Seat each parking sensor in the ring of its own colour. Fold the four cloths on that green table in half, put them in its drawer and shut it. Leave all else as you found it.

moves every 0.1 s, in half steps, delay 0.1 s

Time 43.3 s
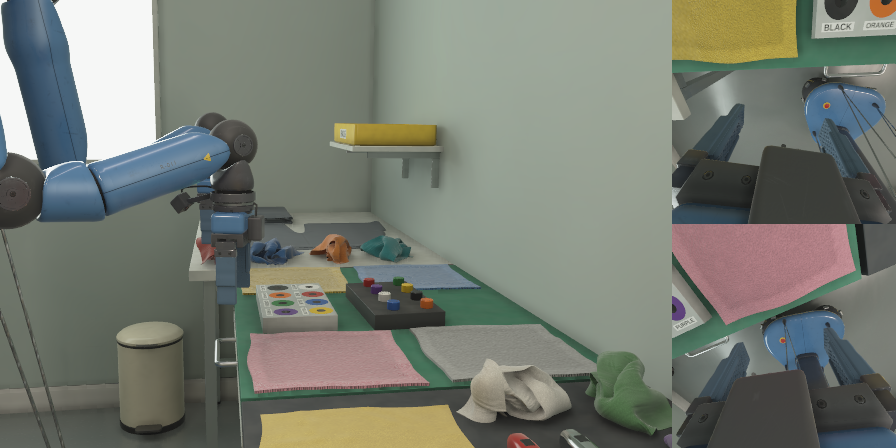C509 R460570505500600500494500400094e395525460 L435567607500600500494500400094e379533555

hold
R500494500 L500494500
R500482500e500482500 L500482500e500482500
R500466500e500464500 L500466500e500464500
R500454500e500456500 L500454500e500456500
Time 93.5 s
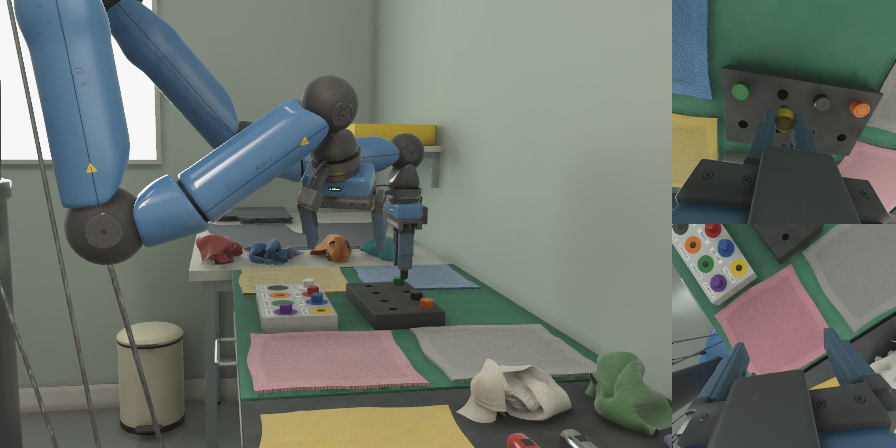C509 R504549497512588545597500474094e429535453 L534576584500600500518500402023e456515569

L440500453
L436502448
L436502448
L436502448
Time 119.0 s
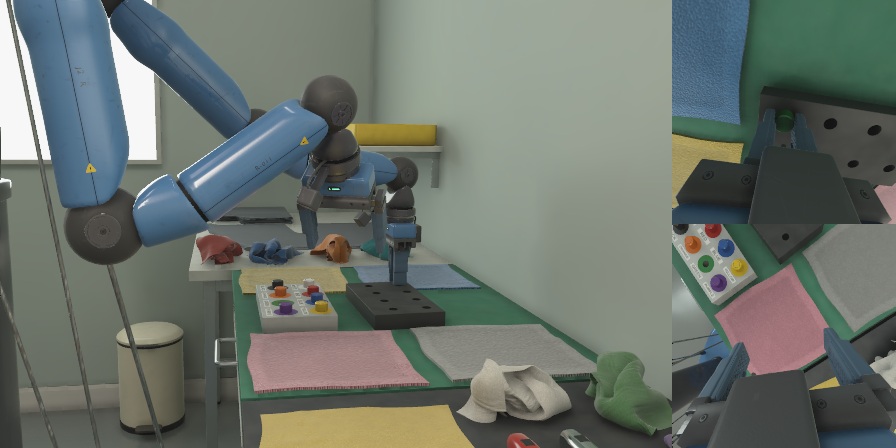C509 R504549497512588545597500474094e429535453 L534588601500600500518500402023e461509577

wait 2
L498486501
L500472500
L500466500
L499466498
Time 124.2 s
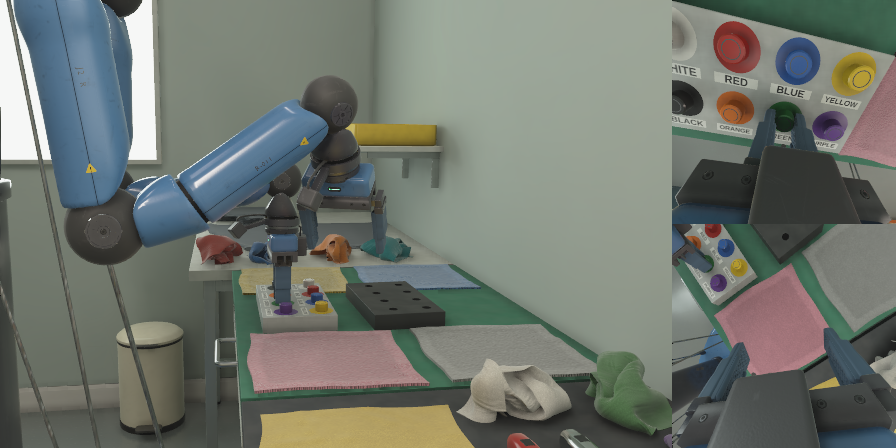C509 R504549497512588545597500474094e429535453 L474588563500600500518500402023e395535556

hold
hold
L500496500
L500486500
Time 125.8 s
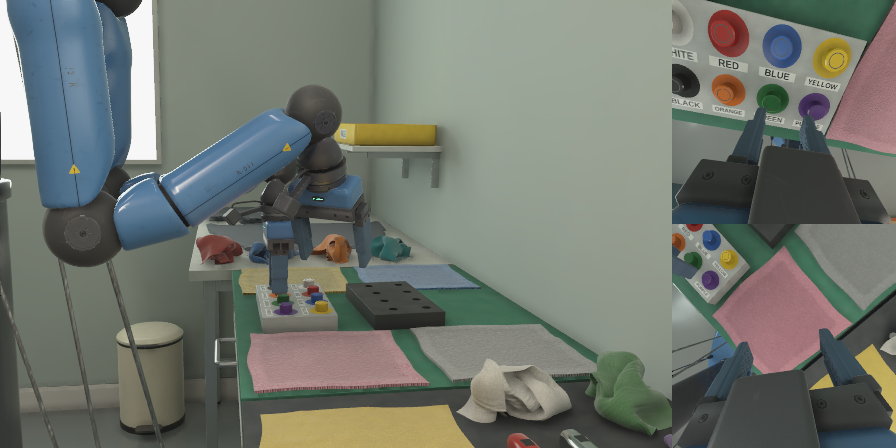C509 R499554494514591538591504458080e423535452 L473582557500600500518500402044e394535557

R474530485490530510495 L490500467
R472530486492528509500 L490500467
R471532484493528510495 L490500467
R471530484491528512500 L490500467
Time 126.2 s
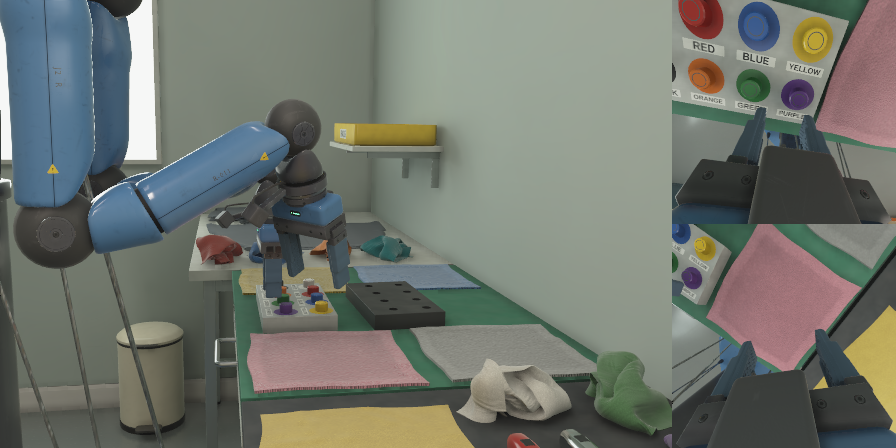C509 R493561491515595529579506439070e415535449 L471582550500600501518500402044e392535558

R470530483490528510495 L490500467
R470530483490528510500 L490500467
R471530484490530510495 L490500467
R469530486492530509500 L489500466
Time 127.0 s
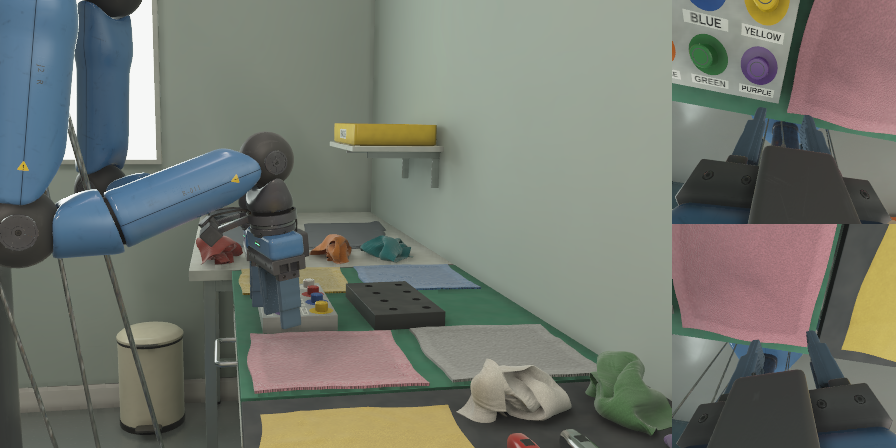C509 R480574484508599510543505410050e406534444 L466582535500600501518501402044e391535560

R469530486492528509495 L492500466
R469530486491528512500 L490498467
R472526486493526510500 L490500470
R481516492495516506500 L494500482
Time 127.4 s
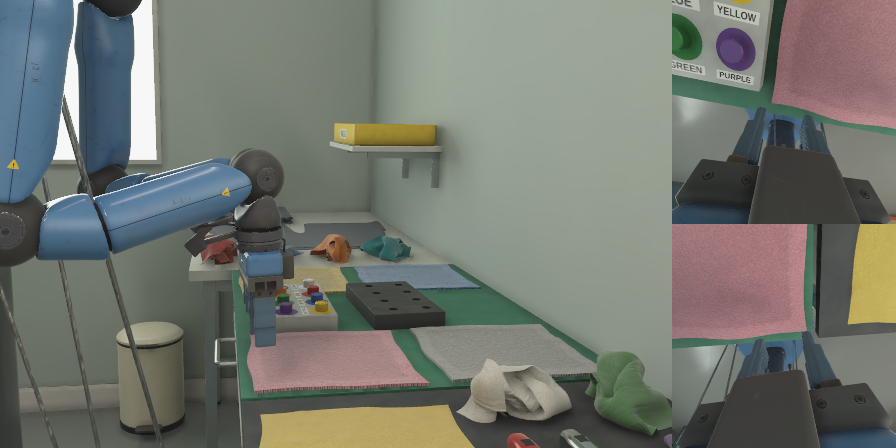C509 R473581480501600502523502403044e403533442 L464582528500600501518501402044e392535560

L498500494
hold
R500500500500500500500 L500500500
R500504500 L500502500
R499522498 L502520499
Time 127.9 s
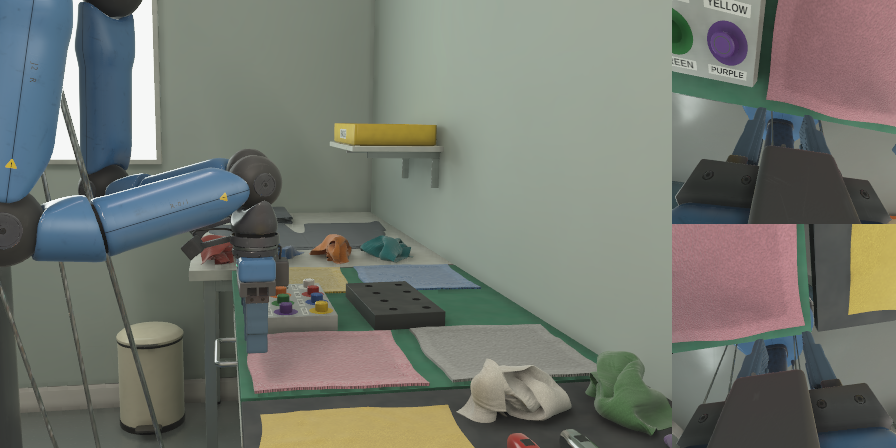C509 R471582480500600500518500402044e402533441 L464582526500600500518500402044e393535560

R499540498 L500542497
R499548498 L500550497
R497546500 L500548497
R497532500 L502532499
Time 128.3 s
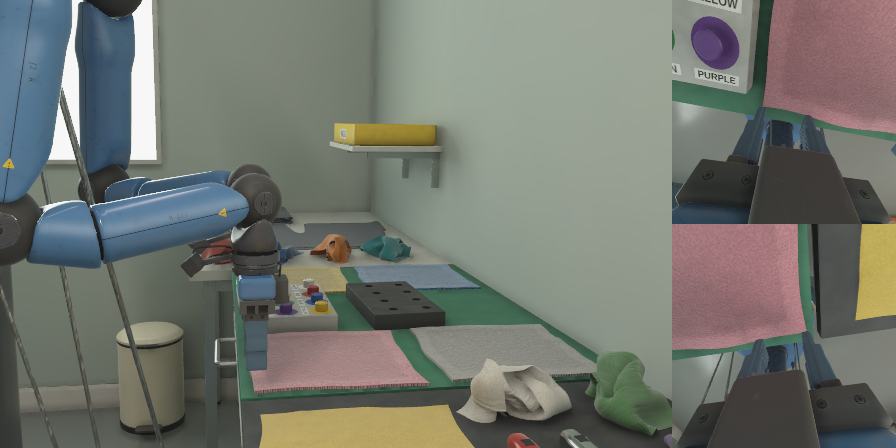C509 R471590479500600500518500402044e401533441 L464590525500600500518500402044e393535560

R500516500 L502516499
R500510500 L500508500
R500508500 L500508500
R500508500 L500510500
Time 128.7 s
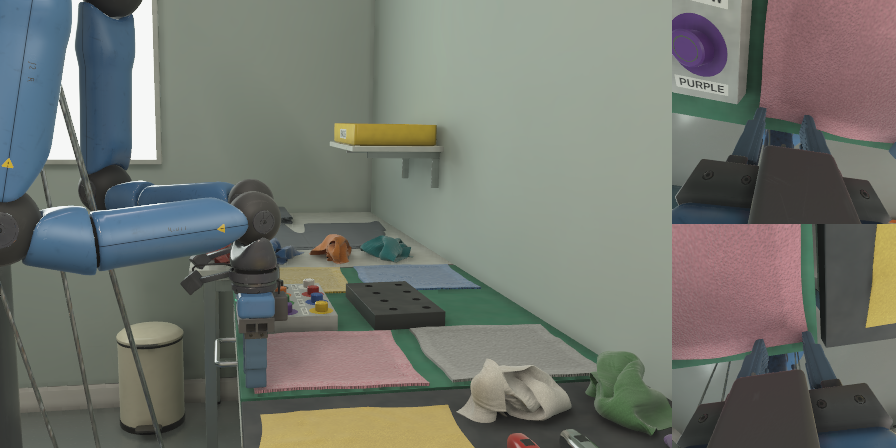C509 R471595479500600500518500402044e401533441 L464595525500600500518500402044e393535560

R500508500 L500508500
hold
R500504500
hold
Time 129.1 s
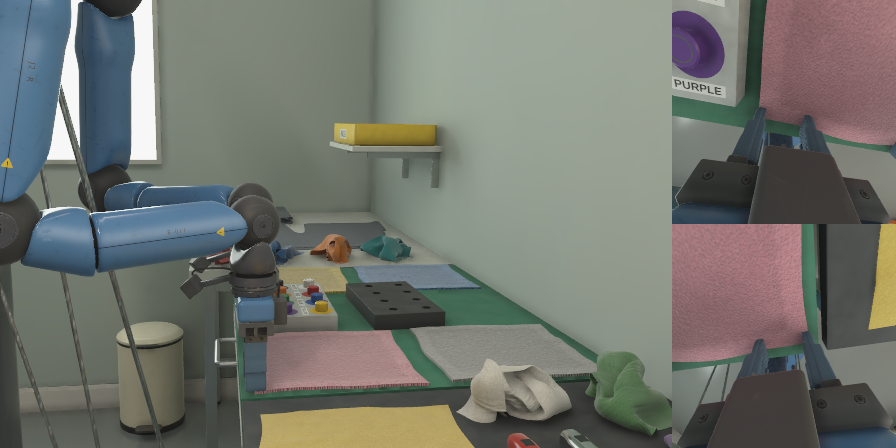C509 R471596479500600500518500402044e401533441 L464596525500600500518500402044e393535560

hold
R500504500500500500494 L500502500500500500495
hold
L500504500
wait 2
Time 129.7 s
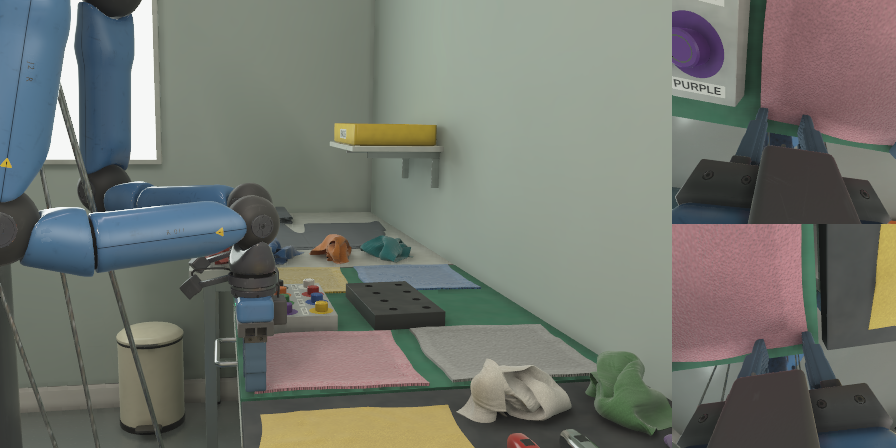C509 R471596479500600501518501402040e401533441 L464596525501600500518500402039e393535560

hold
R500504500498500501495 L500502500500500500495
hold
R498504501500500500495 L500502497501500502496
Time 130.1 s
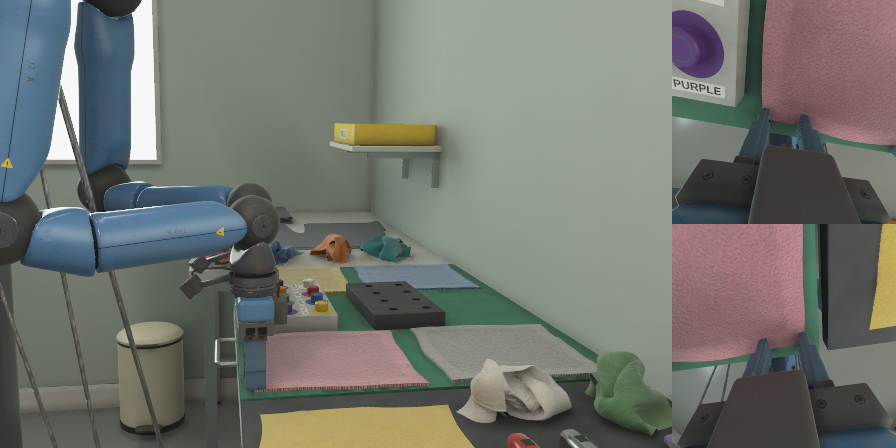C509 R471596480500600500518500402035e401533441 L464596525501600500518500402035e393535561

R500504503
R500504503498500501496 L499502496500500500495
R498504504 L501502494
R498504504501500502494 L500504497498500501496
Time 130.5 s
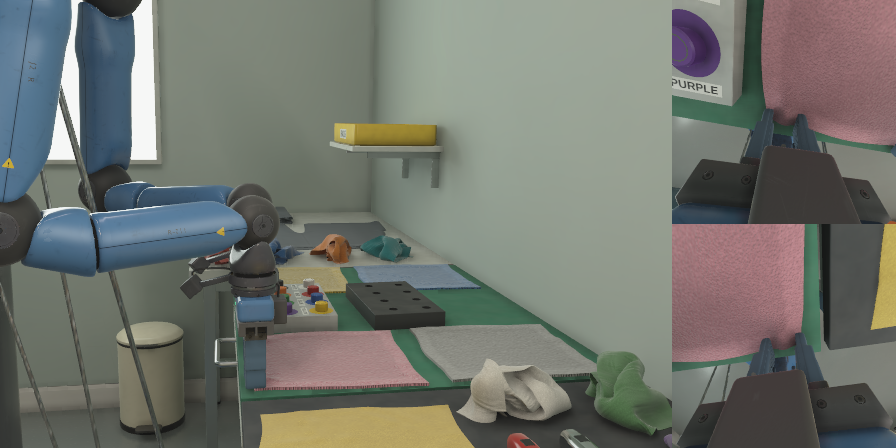C509 R471596480500600500518500402028e401533441 L465596524501600500518500402027e393535560

R499504506501500502500 L501502494
R500504503498500501496 L499502496501500502495
R498504504 L501504494
R498504504500500500494 L500502497500500500495
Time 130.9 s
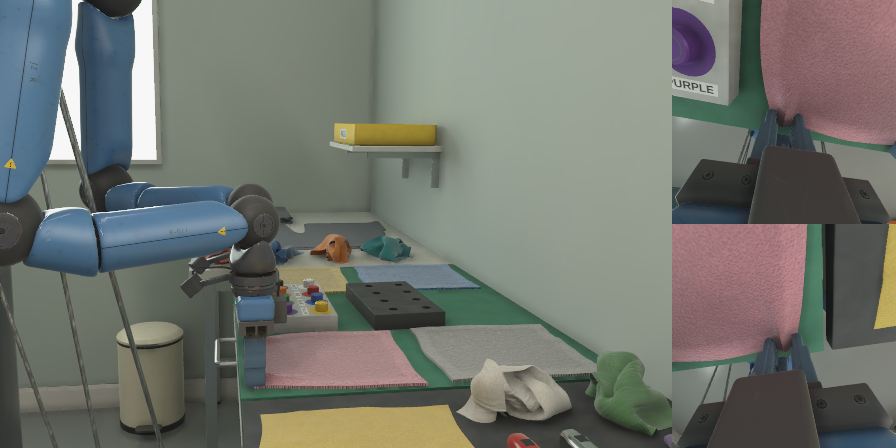C509 R471596481500600500518500402020e402533441 L465596524500600500518500402019e394535560

R499504506 L501502494
R500504503500500500496 L500504497500500500495
R498504504 L500502497
R500504503500500503494 L500502497500500503494
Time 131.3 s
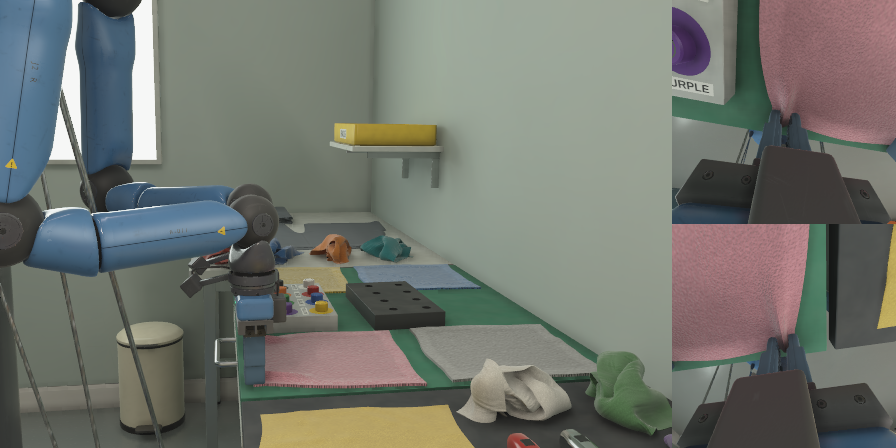C509 R471596482501600500518500402012e402533440 L465596523501600500518500402012e394535560

R498504504500500503494 L502502496500500503494
R500504503 L500502497
R498504504 L501502494
R498504507 L501502494
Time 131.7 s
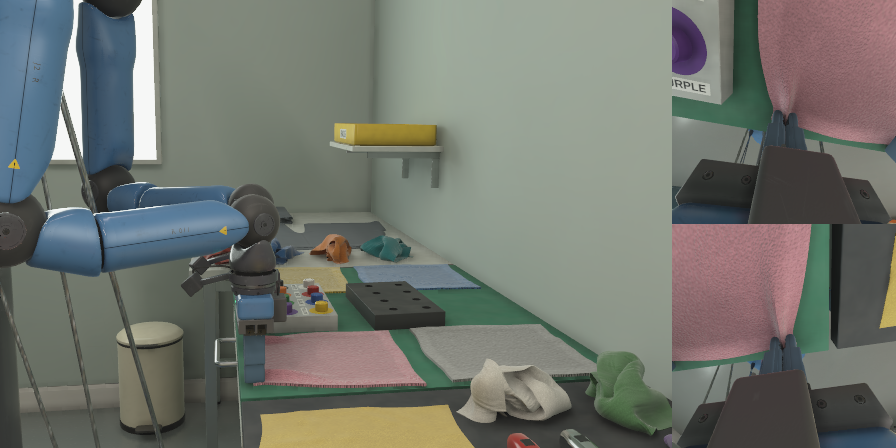C509 R471596483500600500518500402006e403533441 L465596522500600500518500402005e395535560

R499504506500500500490 L501502494500500500490
hold
hold
hold
R501486504 L503484498
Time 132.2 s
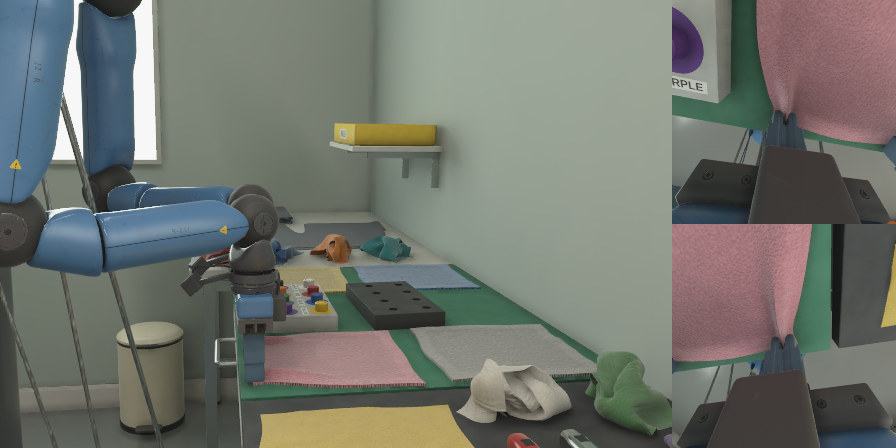C509 R470596483500600499518499402004e403533440 L465596521500600501519501402004e395535560

R504466505 L506464498
R510458503 L510458500
R513460500 L512460503
R517462502 L518462504
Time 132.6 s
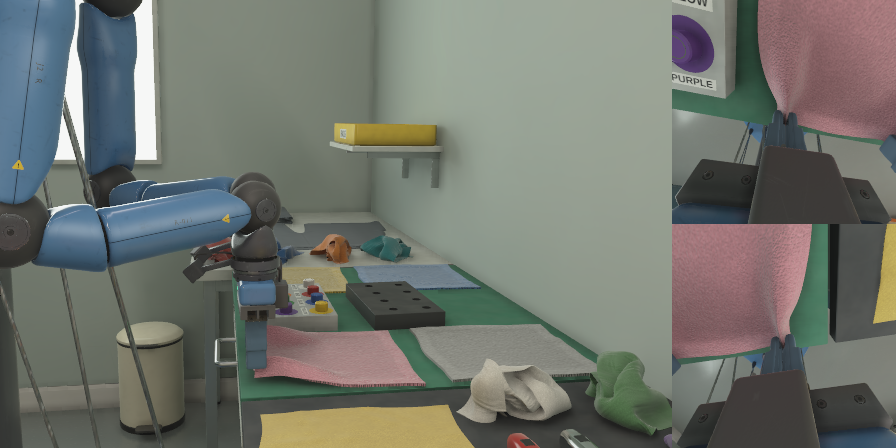C509 R471590484500600500518500402004e404533441 L466590521500600500518500402004e396535559

R524464505 L524464505
R528466504 L528466504
R531468504 L531468504
R535472506 L535470506
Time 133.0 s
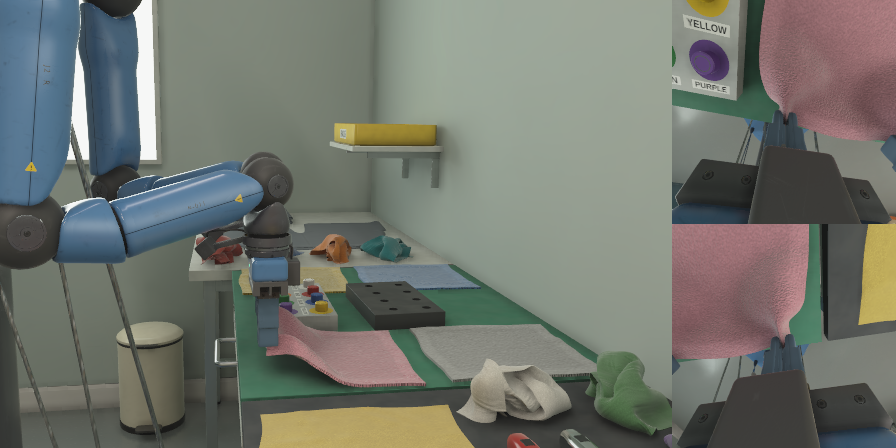C509 R476582484500600500518500402004e408534444 L471582522500600500518500402004e400535557

R538474507 L538474507
R540476507 L540478507
R543480508 L543480508
R544484509 L544484509
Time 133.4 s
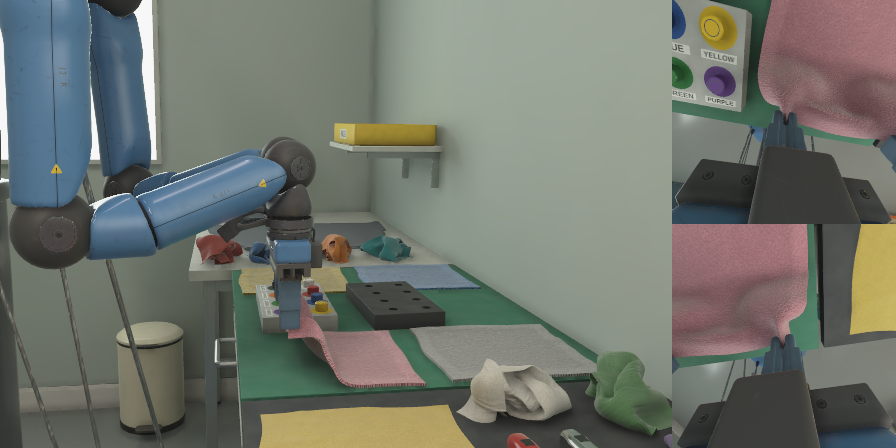C509 R484576486500600500518500402004e416535449 L479576524500600500518500402004e407535554

R546486508 L546488508
R548490507 L549490509
R549494509 L549492509
R550498510 L549498509
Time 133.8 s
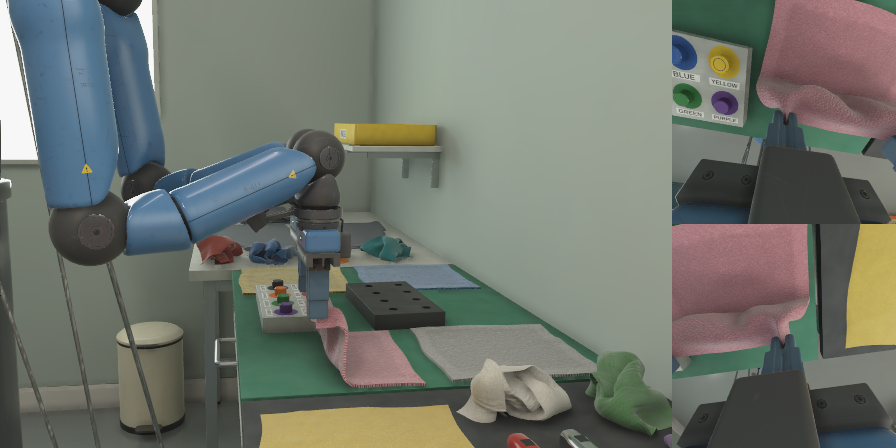C509 R495574488500600500518500402004e425535454 L489573526500600500518500402004e416534551

R546502508 L546502508
R528502504 L528500504
L508500501
R498498501
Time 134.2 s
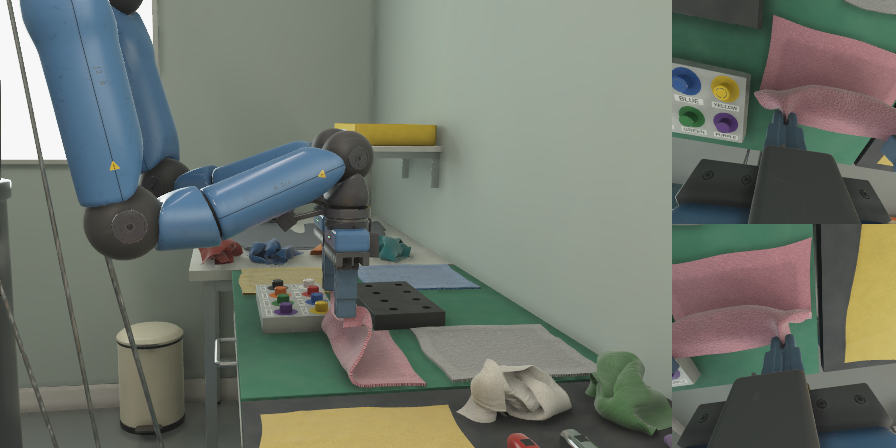C509 R504574489500600500518500402004e433534457 L499573527499600500518500402004e424532550

L497498500
hold
hold
hold
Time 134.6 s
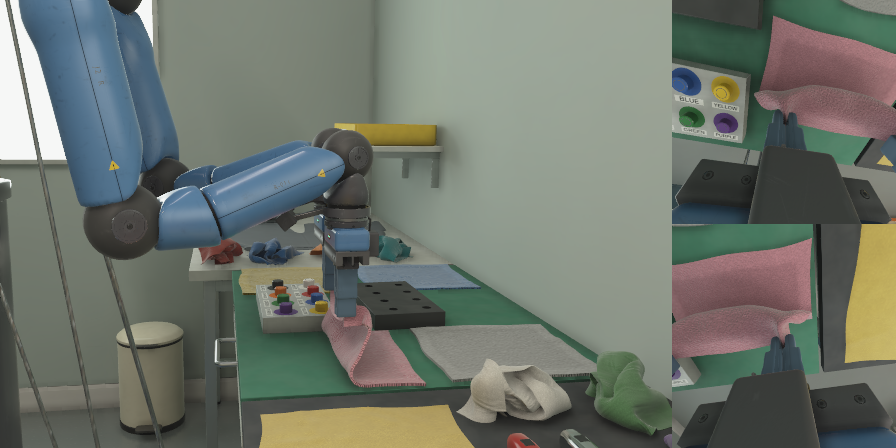C509 R504573489500600500518500402004e433534457 L498573527500600500518500402004e424532550

hold
hold
hold
hold
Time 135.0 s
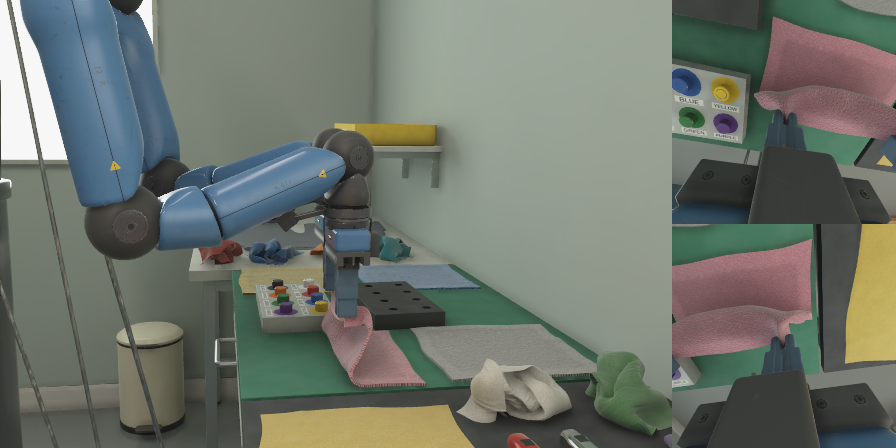C509 R504574490500600500518500402004e433534457 L499573527500600500518500402004e424532550

hold
hold
hold
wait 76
R511506502501500504500 L510506503498500504500
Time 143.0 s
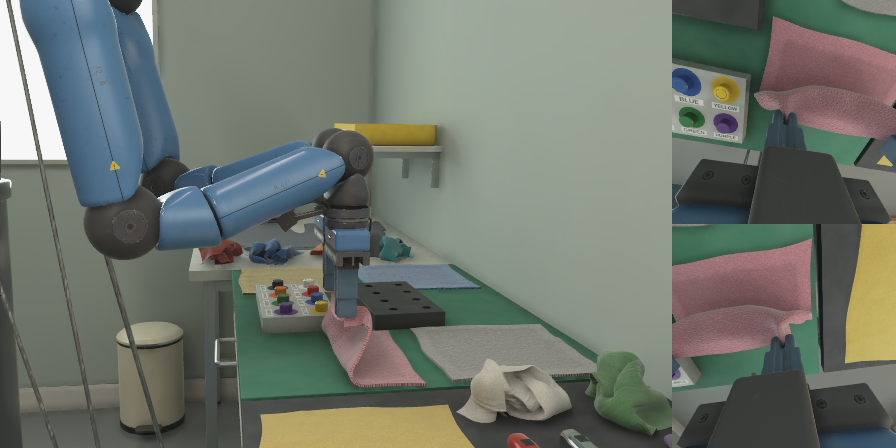C509 R504574490500600500518500402004e433534457 L499573527500600500518500402004e424532550

R522512503500500510500 L521512504497500510500
R526514505497500512500 L526514505498500511500
R525516504497500512500 L526516505498500511500
R525514504498500511500 L525516504497500512500
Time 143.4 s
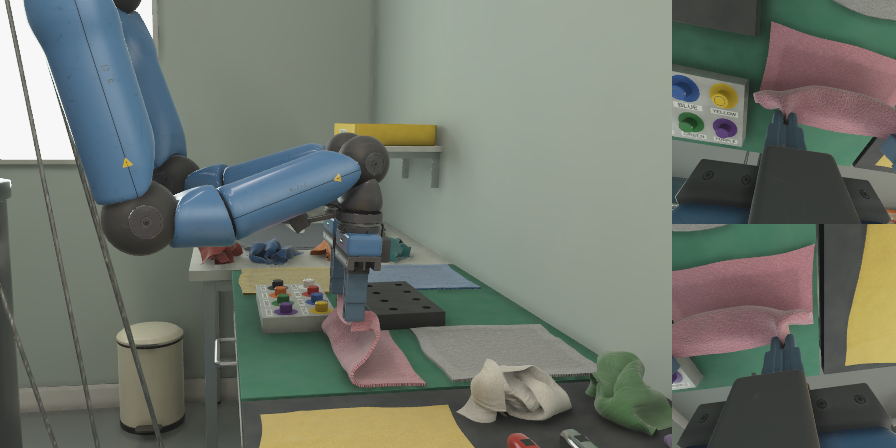C509 R507576490494600499518500402004e439533459 L502575528494600499518500402004e429530549

R522512503498500511500 L522514503497500512500
R518514504498500514500 L518512504498500514500
R515516504498500517500 L515514504498500517500
R517516502498500517500 L517516502498502517500
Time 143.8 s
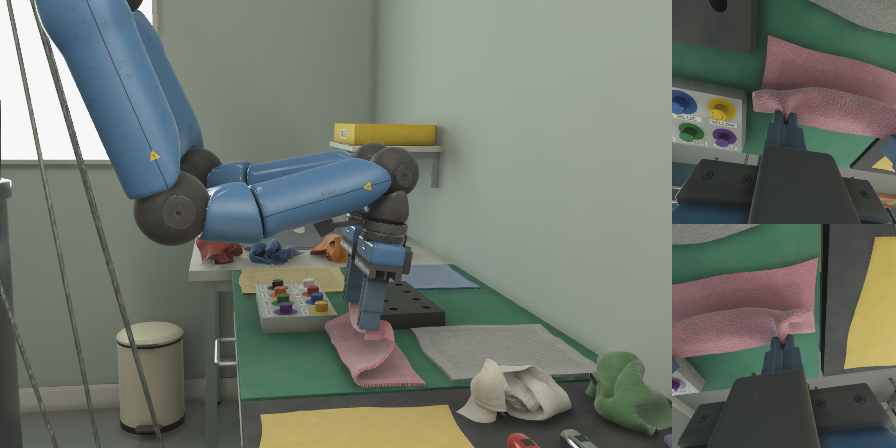C509 R512579491484599497518500402004e448530463 L507579529484599497518500402004e439526548

R517516502498500517500 L517516502498502517500
R515516504496500518500 L516516501496500518500
R512512503498500517500 L514514502496498515500
R508506501500500510500 L507506502499500508500
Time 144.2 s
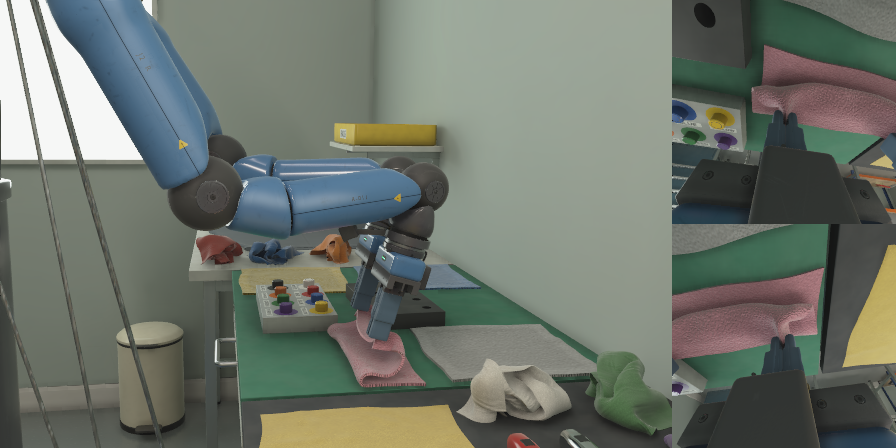C509 R516583492470595495518500402004e459525466 L511583529470595495518500402004e450520547

R502502499500500503500
L497498500500500500500
hold
hold
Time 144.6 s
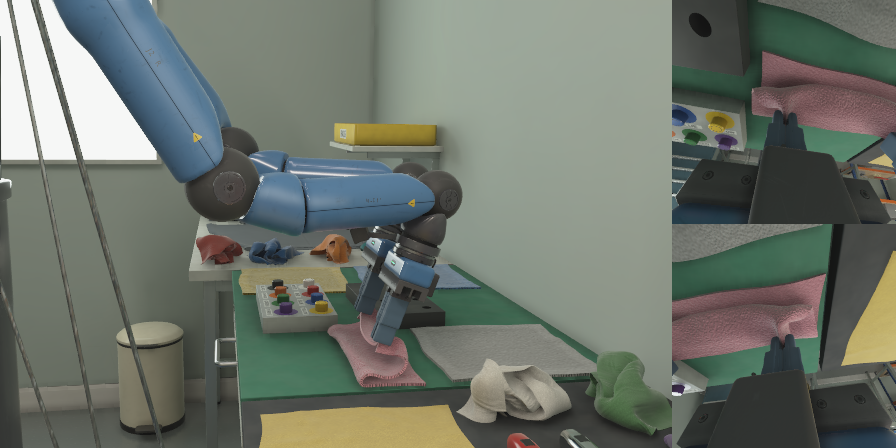C509 R517584492466594494518500402004e462523467 L512584530467594494518500402004e453517547

hold
R501500502500500500536 L500500500500500500536
L500500500
hold
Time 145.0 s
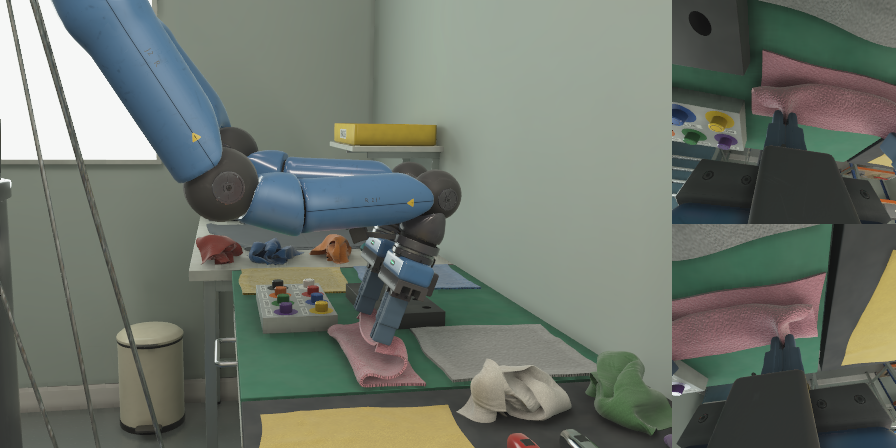C509 R517584492466594494518500402004e462523467 L512584530467594494518500402004e453518547

hold
hold
hold
hold
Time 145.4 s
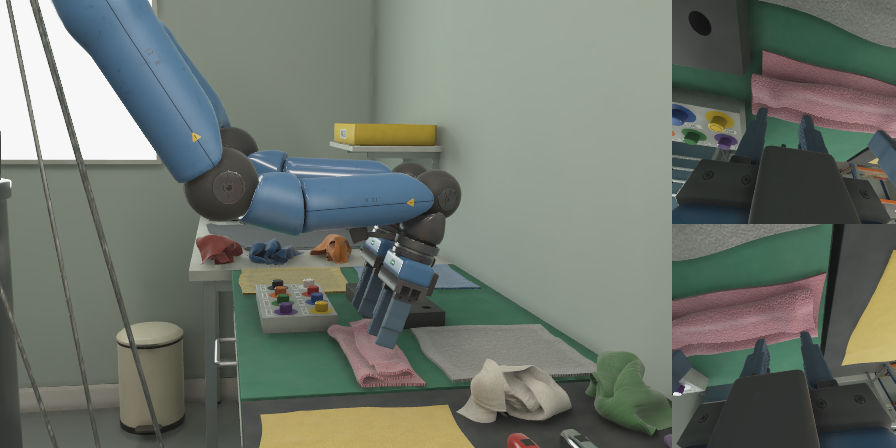C509 R517584492466594494518500402040e462523467 L512584530467594494518500402040e453517547

hold
hold
R499484496502500489500 L500484503502500489500
R501468492505500476500 L499470508503500478500
R498462491505500474500 L494462509505500474500
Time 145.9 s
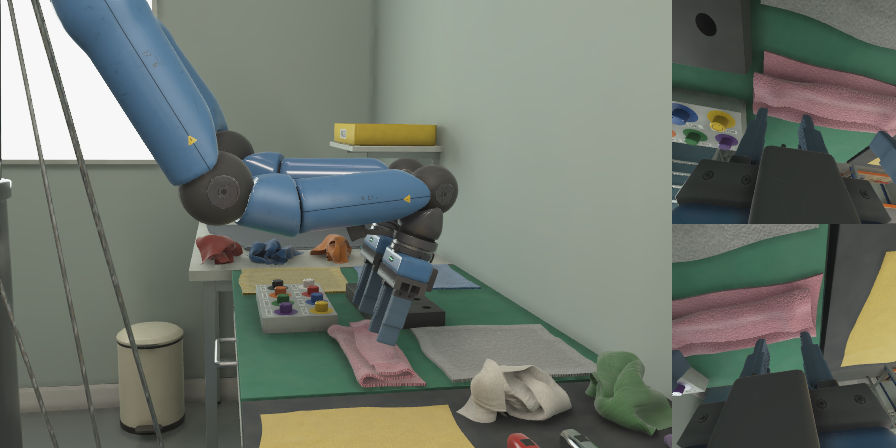C509 R517582491472596495518500402040e460524466 L512582530472596495518500402040e451519548

R497464490505500474500 L494462509505500474500
R500472490503500478500 L496472508505500476500
R501480492503500480500 L500480507503500480500
R502484493504500482500 L502484509504500482500
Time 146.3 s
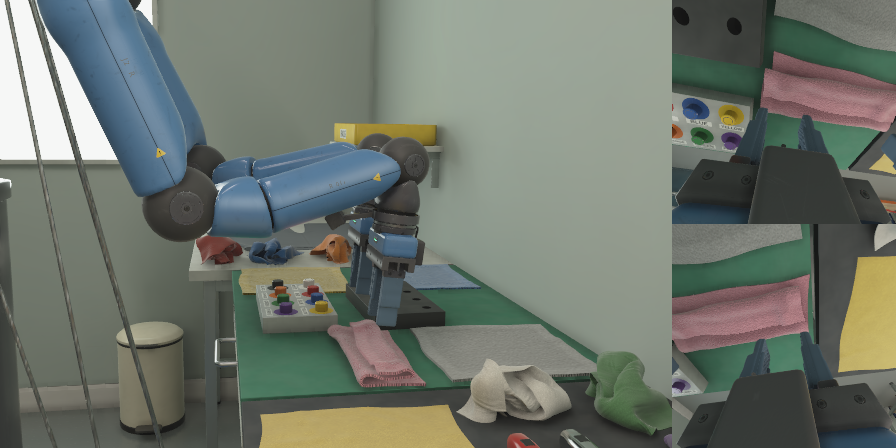C509 R517575489490600499518500402040e450529462 L511575532491600498518500402040e440526549

R502486493502500483500 L499486508504500485500
R501490494 L498490504503500490500
R499496498
hold
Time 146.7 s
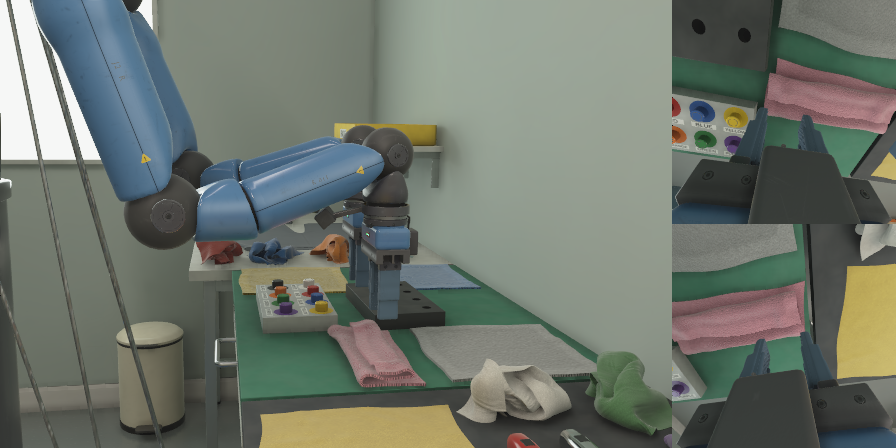C509 R517572488500600500518500402040e445531460 L511572533500600500518500402040e434528550

hold
R500524500 L500524500
R497546500500500500503 L497548500500500500503
R494556499 L496556501
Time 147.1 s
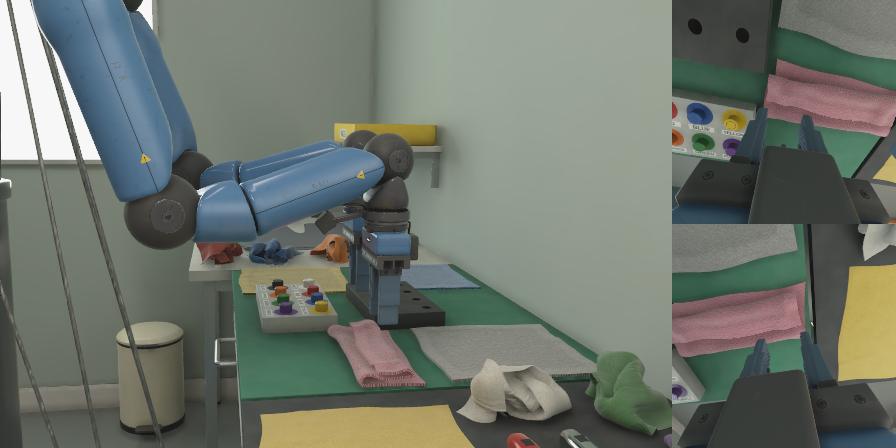C509 R518576488499600500518500402040e445531460 L511576533500600500518500402040e434528550

R494554499500500497504 L496554501499500498504
R496554498 L496554501
R497552500500500500500 L497552500
R498538501 L499536498
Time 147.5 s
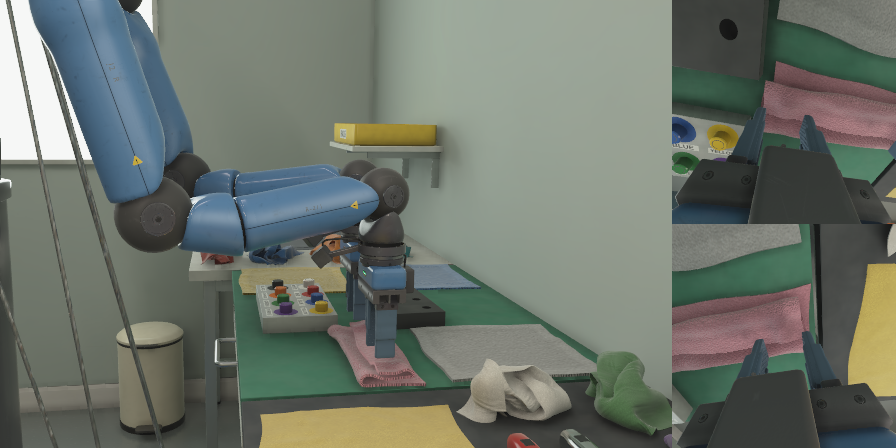C509 R517588488500600500518500402044e442532459 L510588533500600500518500402044e432529550

R500520500 L500520500
R500512500 L500514500
R500512500 L500512500
R500512500 L499512498
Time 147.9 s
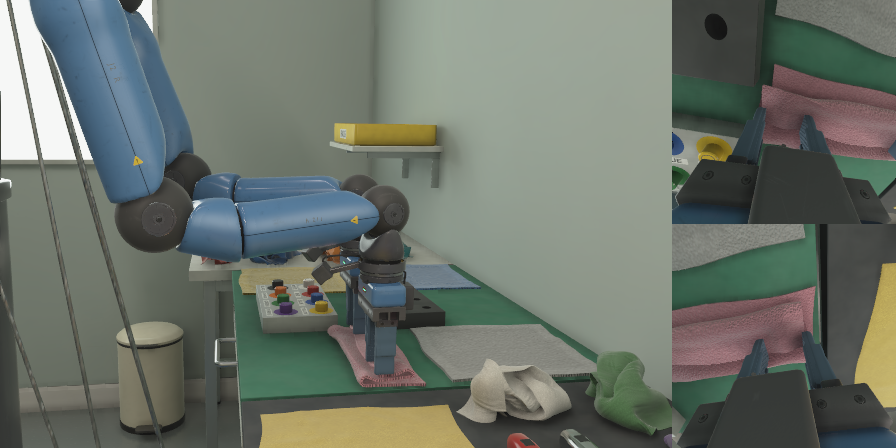C509 R517593488500600500518500402044e442532459 L510593533500600500518500402044e432529550

R500512500 L500512500
hold
hold
R500504500500500500494 L498502501501500502495
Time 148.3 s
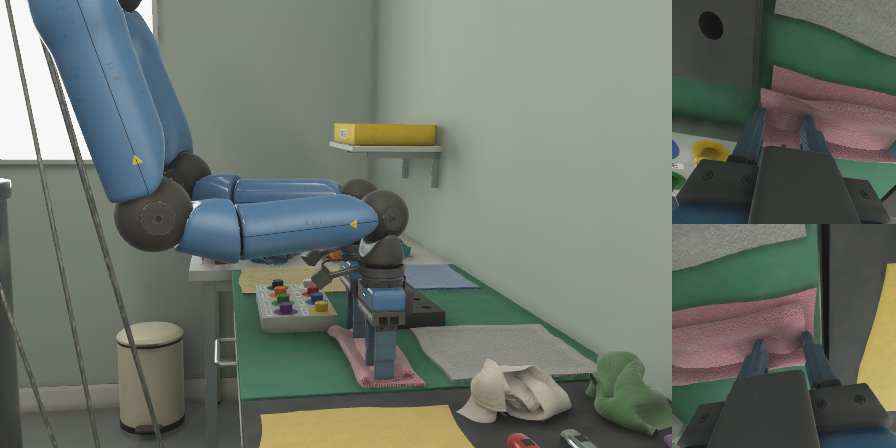C509 R517594488500600500518500402044e442532459 L510594533501600500518500402044e432529550

R500502500500500500490 L500500500501500502490
R498502501500500500490 L499500498500500500490
R500502503500500500490 L500500497500500500490
R498502504500500500496 L499502496500500500490
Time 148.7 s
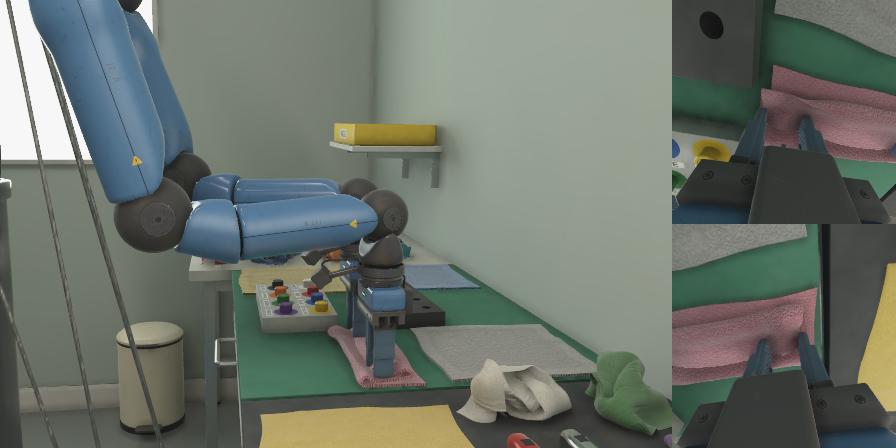C509 R517594488500600500518500402035e442532459 L510594533501600500518500402035e432529550

R498502504500500500490 L499502496500500500490
R498502504500500500490 L502500496
R498502504 L502500496
R498502504501500502497 L501502494500500500497
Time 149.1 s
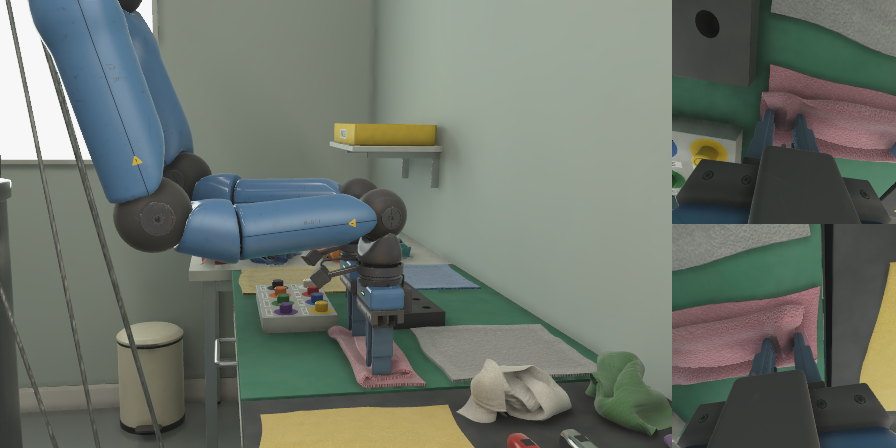C509 R516594489501600500518500402025e442532460 L510594532500600500518500402025e432529550

R499502506501500502494 L501502494500500500494
hold
R500502503498500501495 L500502497500500500496
R498502504 L501502494
